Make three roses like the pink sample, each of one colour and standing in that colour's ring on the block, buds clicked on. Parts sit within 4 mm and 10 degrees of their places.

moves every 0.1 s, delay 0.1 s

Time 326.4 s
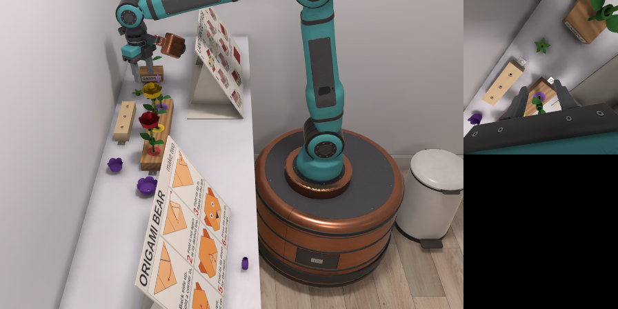C542 R424734607503600498557500582051

R478532527509505512500
R483523517507505509500
R490513509
hold
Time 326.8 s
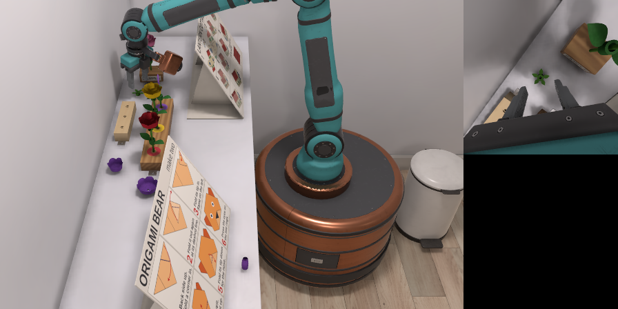C542 R416747618489599509561500579054

R499500501
hold
hold
hold
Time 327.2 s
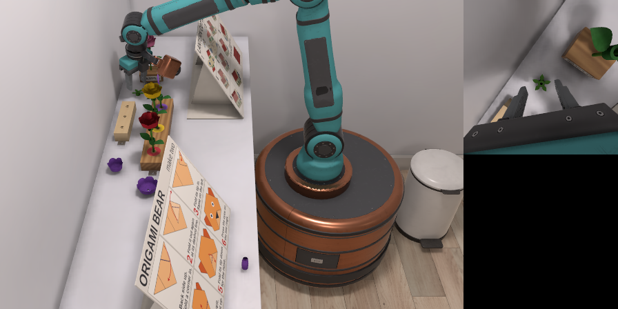C542 R414749619487598511563500578054

hold
R502509500500500501500
R501519500
R501526500
R501524500
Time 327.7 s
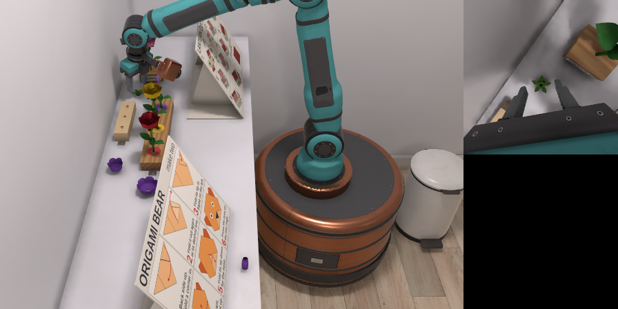C542 R414752619486598511563500578054

R502515500
hold
hold
R501499499500501500497
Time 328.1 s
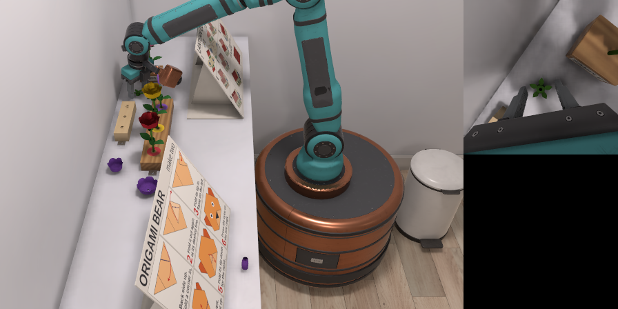C542 R414758619486598511563500578054

hold
R501499500500500500497
R501499500
R501499500500500500497
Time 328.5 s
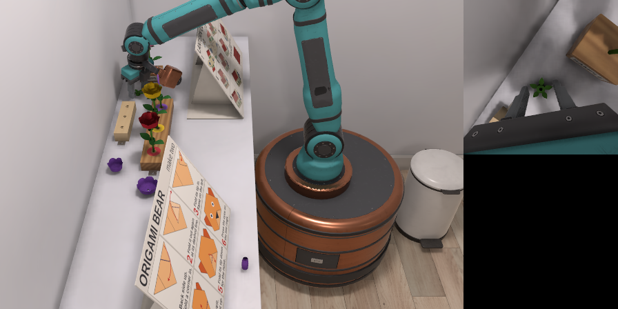C542 R414758619486598511563500578048

hold
R501498500500500500497
hold
R501498500500500500497
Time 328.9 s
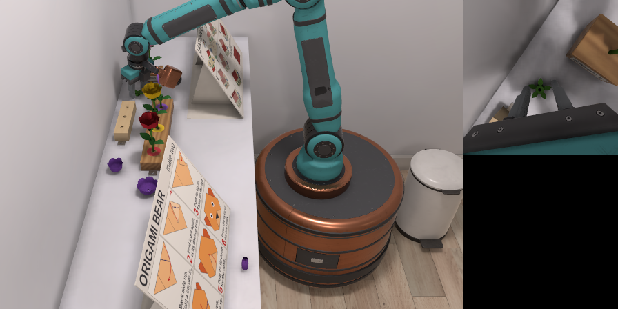C542 R414758619486598511563500578042

hold
hold
hold
R502488499500499500500
R504477498499498499500
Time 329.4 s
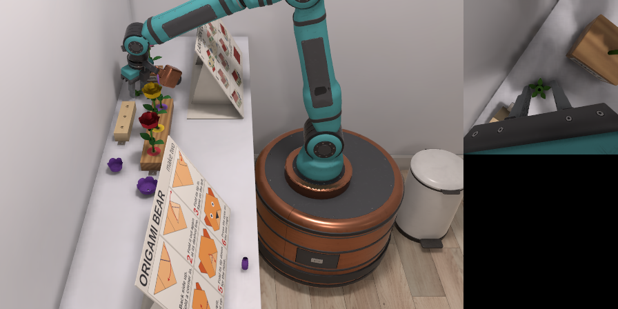C542 R414758619486598511563500578040

R512462492497495497500
R519452485495493494500
R522441475495499494500
R520434465496507495500
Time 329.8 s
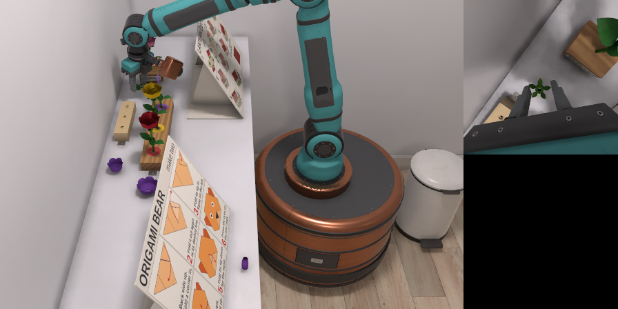C542 R417748617489599508560500580040

R517431458498515497500
R517431454499519499500
R522437453501518501500
R528445454502515502500
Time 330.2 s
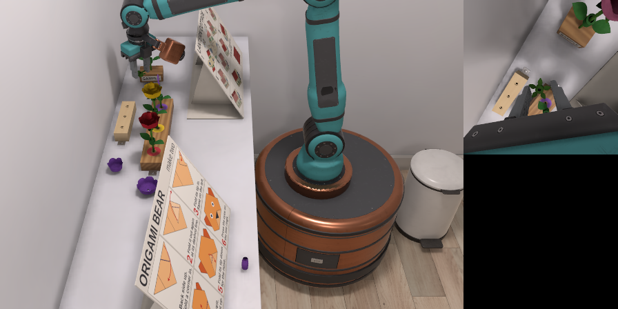C542 R423727604494600506569500573040

R533460457503510503500
R534474462503507503500
R532490468503505503500
R528499475504504503500
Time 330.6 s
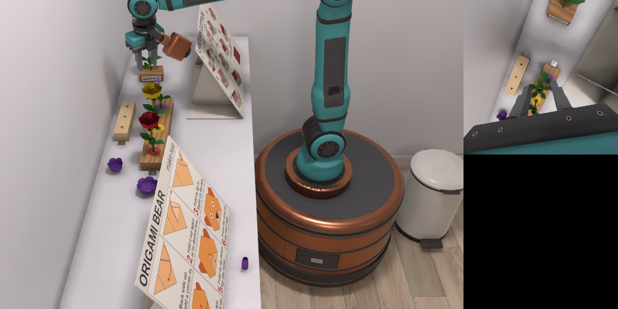C542 R433712590492599510579500562040

R521505482503503503500
R514506488502502502500
R508505494
hold
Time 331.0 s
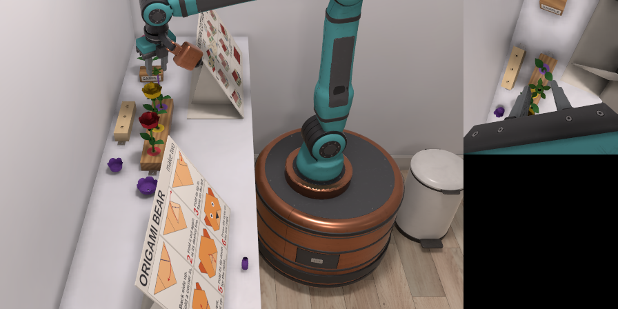C542 R440712583490598514581500558040

hold
hold
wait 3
R499499510
R498501520
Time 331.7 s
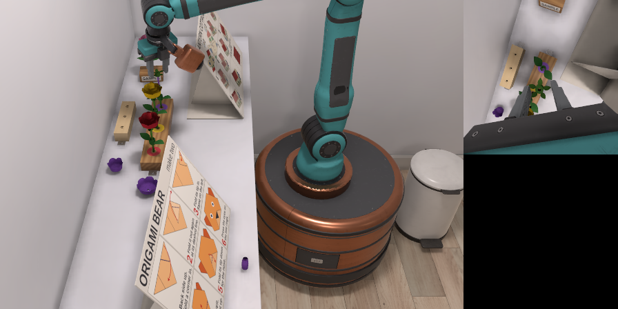C542 R441713582490598514581500558040

R497506525
R498511522
R499513513
R500513506
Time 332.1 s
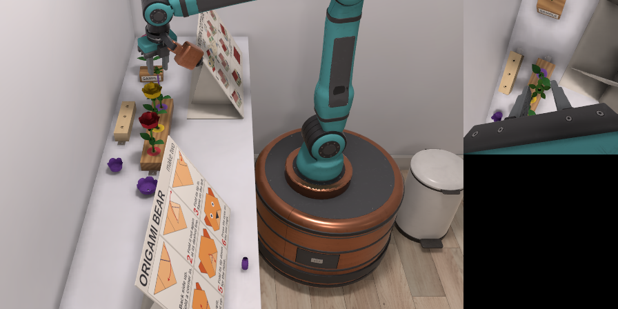C542 R440715589490599514581500558040

R501513502
R501515500
R501516499
R501516498
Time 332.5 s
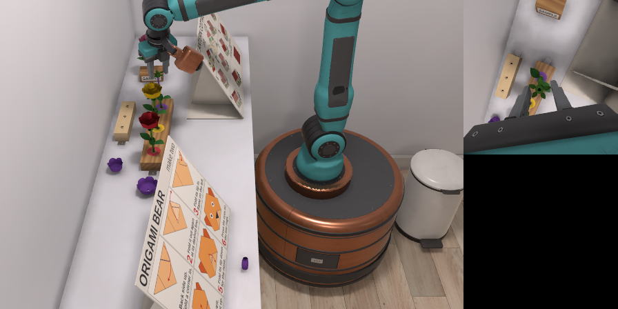C542 R440720590490598514581500558040

R501516498
R501515499
R501510500
R501504500
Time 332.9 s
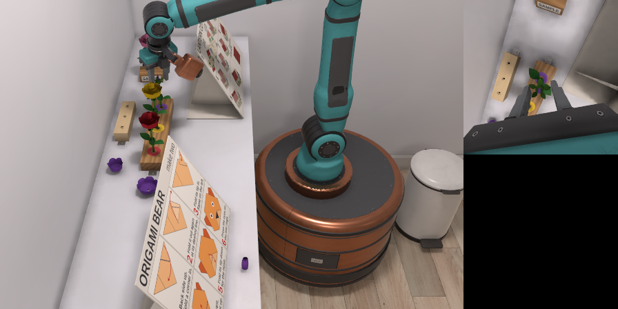C542 R439726590490598514581500558040

hold
hold
R501499500501500500514
hold
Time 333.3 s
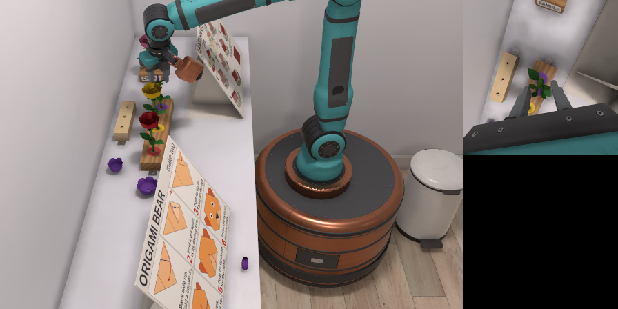C542 R439727590490598514581500558040

hold
hold
R501497500
R501488500
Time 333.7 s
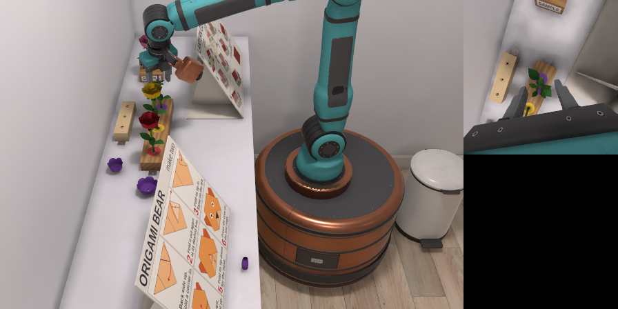C542 R439727590490598515581500558054

R501477500
R501467499500501500500
R501463496500502500503
R498462486500507501500
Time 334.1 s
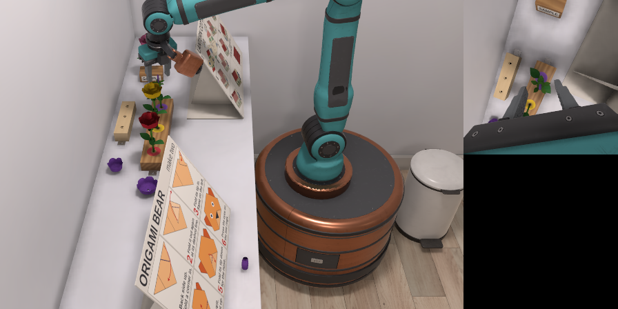C542 R439720590490598515581500558054

R496461474501512501505
R495462456501518501500
R497464442501521501504
R501472429500522500500
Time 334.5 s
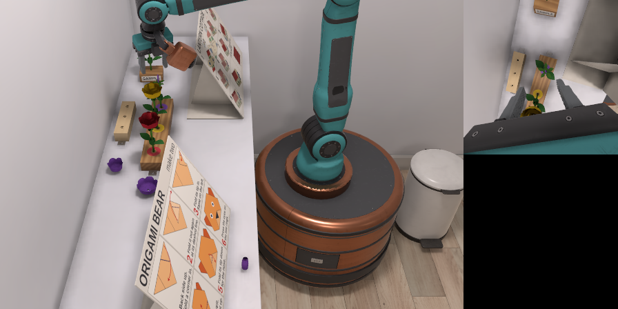C542 R438708580491598517589500546066

R505481423500522500500
R506492419499522500500
R505500418498523500500
R503509418498523500500
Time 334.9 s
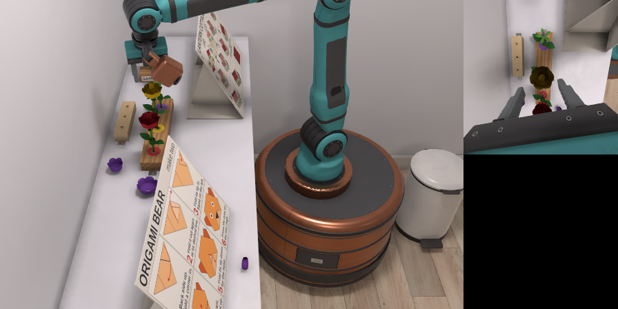C542 R439702555496598519598500521066

R501518419498523500500
R498529423498522500500
R496539429498521500500
R496551437498517500500
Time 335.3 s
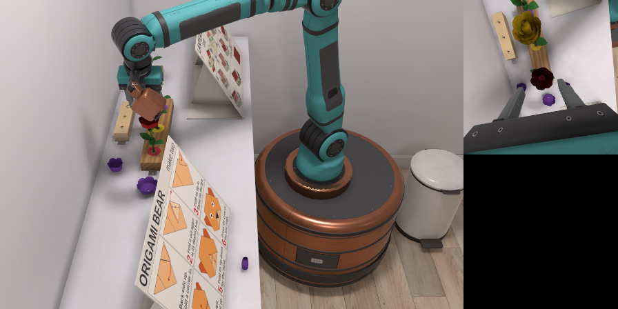C542 R439708529501598518600500495066

R496560445499514500500
R499565453499509500500
R501565460500506500500
R503558468
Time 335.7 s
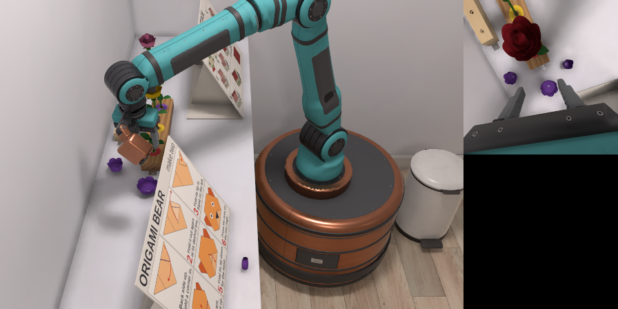C542 R437728510504598517598500479066

R504550474
R504537481
R504527487
R503514493
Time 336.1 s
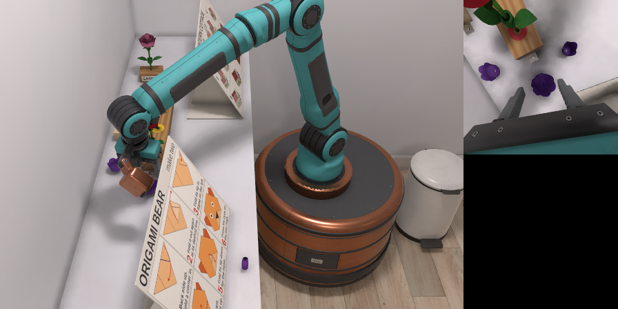C542 R439744502504598518597500478066

hold
R501501500
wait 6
R500499501
R499499502
hold
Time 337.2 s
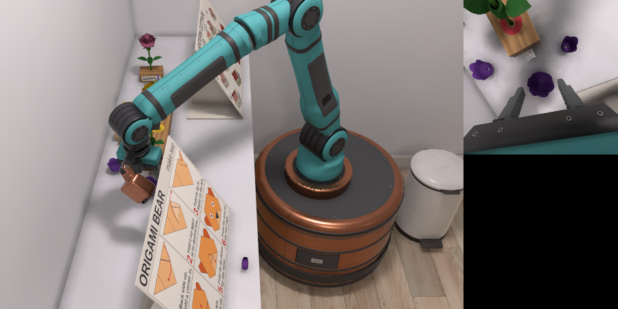C542 R439747500504598517598500478066

R500499501
hold
hold
R501508501
R500517501
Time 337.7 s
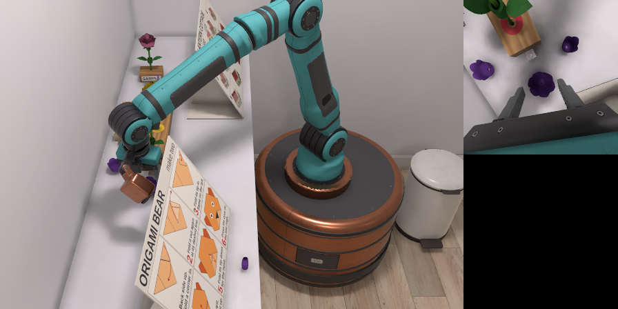C542 R439747501504598517598500478066

R500523501
R500521501
R501513501
R501506501499500500500
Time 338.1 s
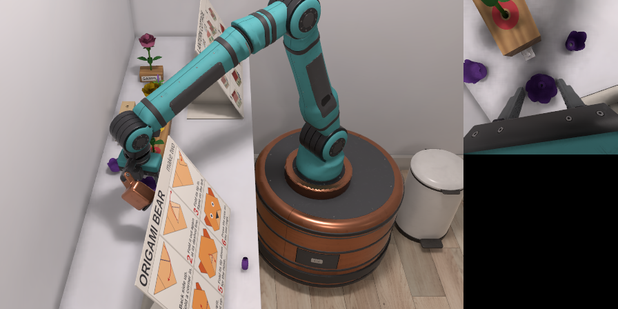C542 R439754501504598517597500478066

hold
hold
hold
R501498500500500500473
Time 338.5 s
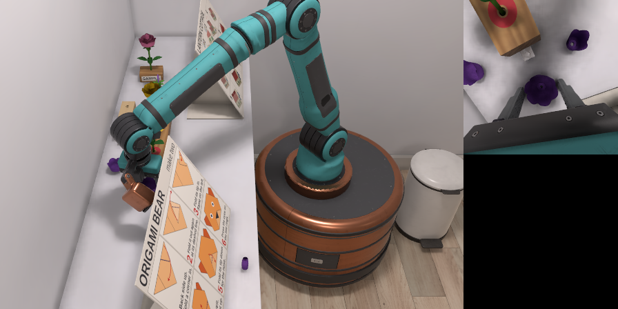C542 R439755501504599517597500478066

hold
hold
hold
R500499501
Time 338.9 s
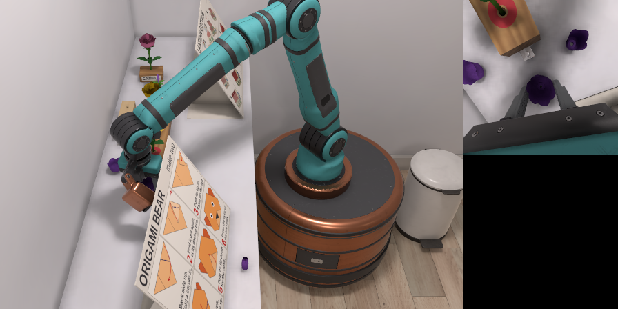C542 R439755501504599517597500478047

hold
hold
hold
hold
R500491501
